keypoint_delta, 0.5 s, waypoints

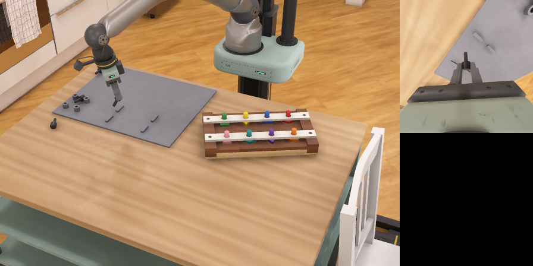R -287 966 1501, 17 98 5, -32 0 95, 19. Camera 1098, -1 60 80, 100 1 0

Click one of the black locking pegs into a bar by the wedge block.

R637513406568471542580471505
